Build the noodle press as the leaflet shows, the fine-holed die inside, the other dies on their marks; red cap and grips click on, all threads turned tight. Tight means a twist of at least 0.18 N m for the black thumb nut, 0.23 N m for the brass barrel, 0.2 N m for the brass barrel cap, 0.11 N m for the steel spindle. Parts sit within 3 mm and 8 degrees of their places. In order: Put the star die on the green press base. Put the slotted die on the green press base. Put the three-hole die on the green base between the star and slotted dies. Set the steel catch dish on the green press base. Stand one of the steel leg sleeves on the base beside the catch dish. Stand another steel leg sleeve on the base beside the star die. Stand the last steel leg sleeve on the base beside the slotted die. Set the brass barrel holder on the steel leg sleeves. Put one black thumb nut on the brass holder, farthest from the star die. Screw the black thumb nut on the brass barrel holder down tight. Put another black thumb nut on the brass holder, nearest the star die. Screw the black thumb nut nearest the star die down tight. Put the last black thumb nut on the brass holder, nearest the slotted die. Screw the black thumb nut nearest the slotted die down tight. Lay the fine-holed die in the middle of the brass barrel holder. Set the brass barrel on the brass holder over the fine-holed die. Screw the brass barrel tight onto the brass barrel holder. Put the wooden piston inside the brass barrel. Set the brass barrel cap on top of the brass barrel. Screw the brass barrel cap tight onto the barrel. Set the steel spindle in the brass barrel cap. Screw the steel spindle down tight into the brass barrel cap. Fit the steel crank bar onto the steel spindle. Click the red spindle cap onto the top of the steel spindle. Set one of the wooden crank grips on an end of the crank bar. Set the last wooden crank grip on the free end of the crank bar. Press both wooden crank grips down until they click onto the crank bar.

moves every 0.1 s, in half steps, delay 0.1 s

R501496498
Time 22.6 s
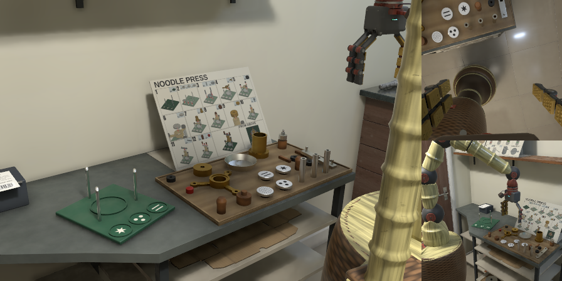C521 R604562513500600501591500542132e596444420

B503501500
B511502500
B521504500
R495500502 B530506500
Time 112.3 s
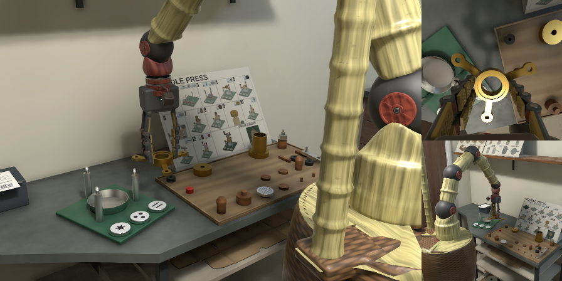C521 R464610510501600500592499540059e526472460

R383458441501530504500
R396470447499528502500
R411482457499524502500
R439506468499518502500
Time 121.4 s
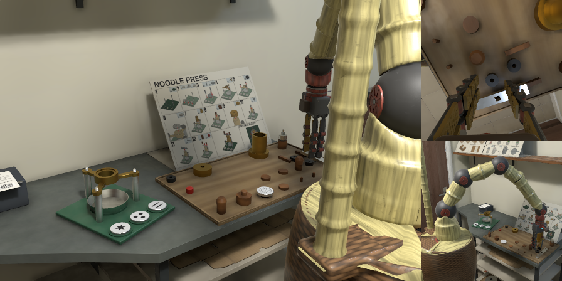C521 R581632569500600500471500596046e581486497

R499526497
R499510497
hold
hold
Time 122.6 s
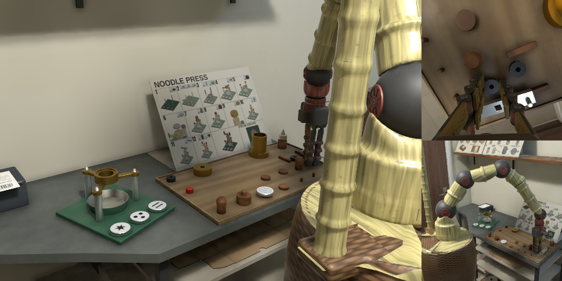C521 R581639569500600501471499596026e581490499

hold
hold
hold
hold
R499470497500498500500
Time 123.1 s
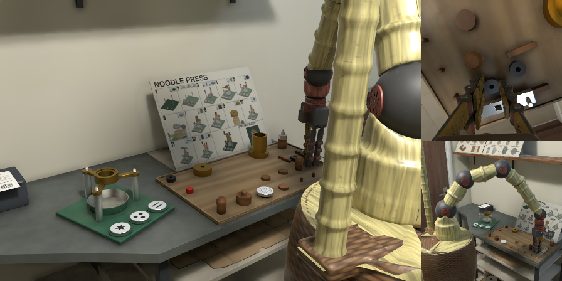C521 R581639569500600501471499596025e581490499

R496442494
R477422481500492500500
R455426459500488500500
R427442435500484500500
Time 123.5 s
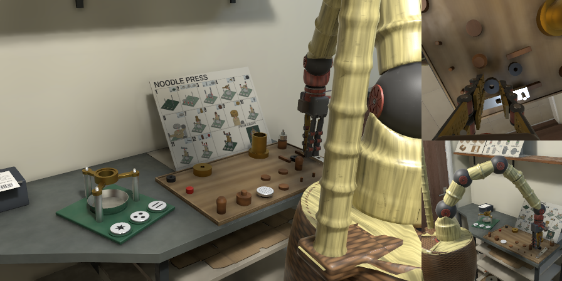C521 R578628566500600501467499594025e580484495

R407458419498482499500
R393474412497482501500
R389480417497482501500
R384482424497482501500
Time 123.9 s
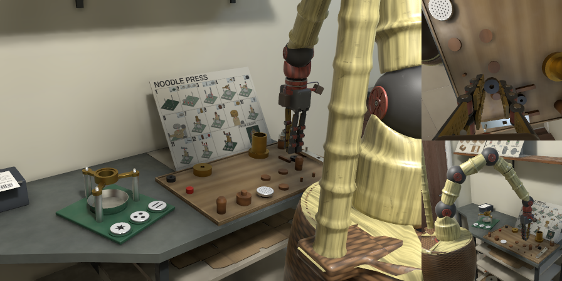C521 R559621551500600501456499590025e571473483

R380484431497482501500
R375484438499482502500
R373484444499480502500
R372482447499480502500
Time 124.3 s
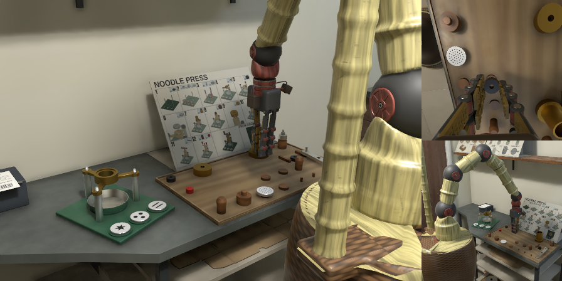C521 R534618537501600501445499584025e559469474

R371484451499482502500
R370484455499482502500
R370484459499482504500
R369484463499482504500
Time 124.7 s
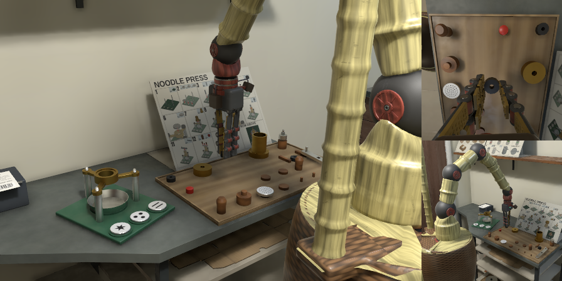C521 R507615528501600501434500575025e547468468

R369484463499482504500
R366484464499482502500
R366484466499480502500
R365484468499480502500
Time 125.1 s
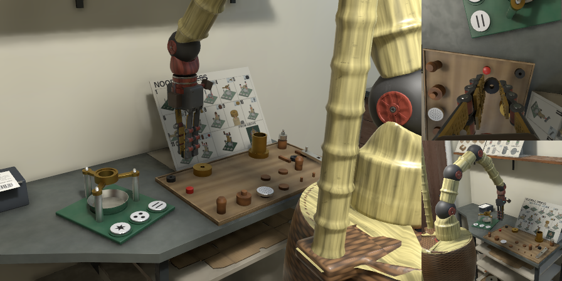C521 R479612520501600501425500566025e534470464

R368484467499482502500
R368484467499482502500
R368484467499482502500
R369484468499482504500
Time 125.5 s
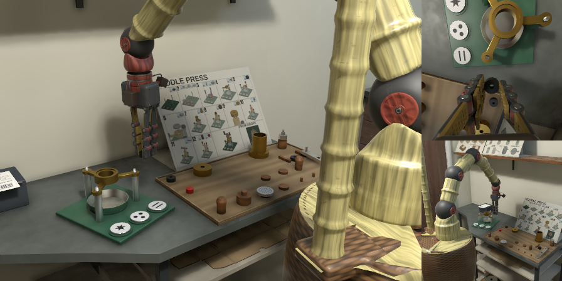C521 R452609513501600501417500556025e520477461

R375488470499482504500
R391492473501484503500
R409496477501488503500
R431504480499490502500
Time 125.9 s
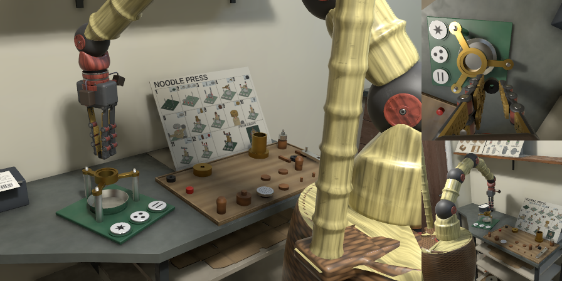C521 R427608507501600500411500546025e507486459

R450510485499492502500
R475520493
R494520498
R504514499
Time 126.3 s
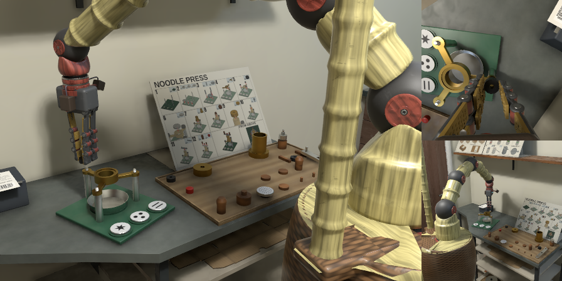C521 R417611505500600500409500542025e500493458

hold
hold
hold
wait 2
R504496499
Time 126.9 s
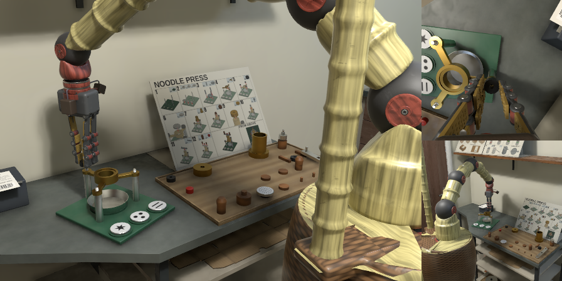C521 R417613505500600500409500542025e499494459

R506496500
hold
hold
hold
R504500501
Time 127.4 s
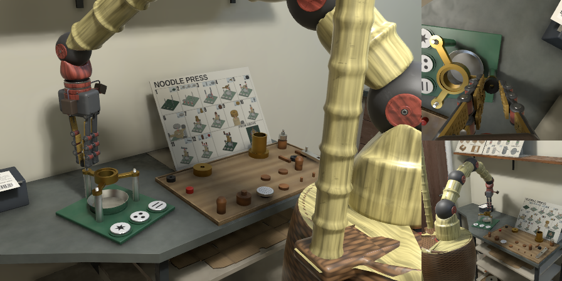C521 R418613505500600500409500542025e500494459

R504504501
R504506501
R504504499502500501500
R504504499
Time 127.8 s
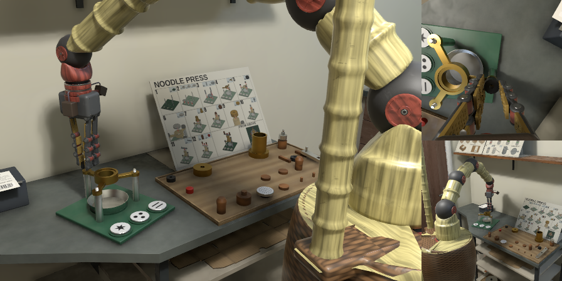C521 R418614506500600500409500542025e499495459

R503506497
R503508499
R503500499500500500500
hold
hold
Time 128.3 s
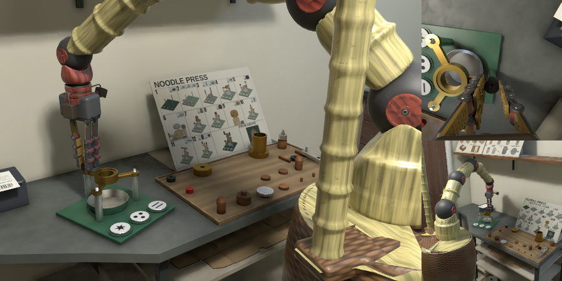C521 R418615506499600501409499542025e499495459

R504500499500546500500
R503500499500592500500
R503500499500618500500
R503500499500620500500
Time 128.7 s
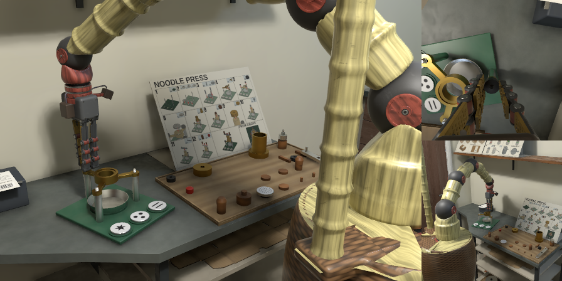C521 R418615506500600501433499574025e499495459

R503500499500620500500
R503500499500620500500
R503500499500620500500
R502498501500620500500
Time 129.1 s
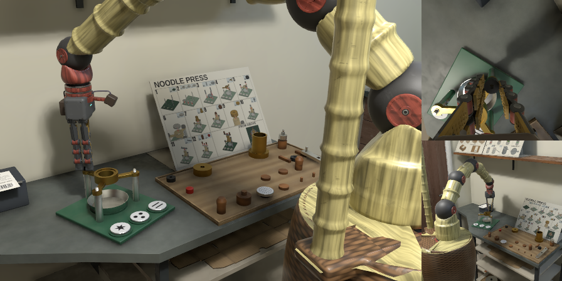C521 R418615506500600500511500599025e499496459

R502498501500620500500
R502498501500612500500
R502498501500572500500
R502498501500530500500
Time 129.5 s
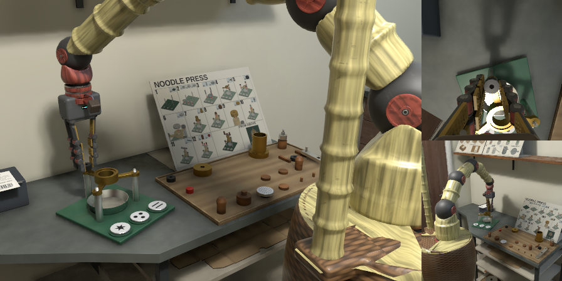C521 R418615505500600500578500563025e499496459

hold
hold
R502498501500500500510
R502498501500500500508
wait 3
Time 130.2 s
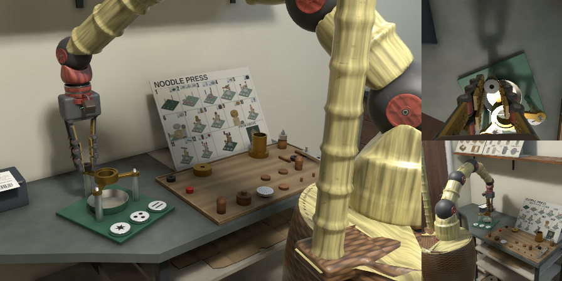C521 R418615505500600500581500558025e499496459

hold
hold
hold
R506496494
